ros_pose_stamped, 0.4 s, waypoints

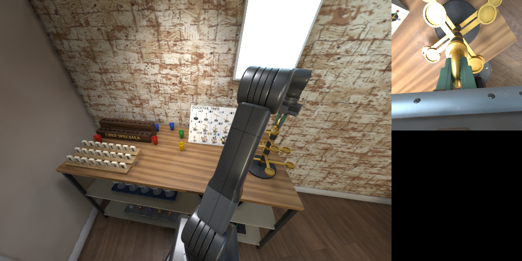R 544 -327 1122, -1 1 -100, -62 -79 0, 10. Base. Head 9 36. Camera -81 11 1487, 80 12 -58, 15 -99 0
pose: {position: {x: 0.5442, y: -0.3265, z: 1.1219}, orientation: {x: -0.945, y: 0.327, z: 0.006, w: 0.004}}
gripper: {position: 0.0096}
base: {forward: 0.0000, left: 0.0000, turn_left: 0.000}
head: {pan: 0.149, tilt: 0.620}

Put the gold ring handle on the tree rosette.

pose: {position: {x: 0.5436, y: -0.3264, z: 1.1152}, orientation: {x: -0.945, y: 0.327, z: 0.001, w: 0.003}}
gripper: {position: 0.0001}
base: {forward: 0.0000, left: 0.0002, turn_left: 0.000}
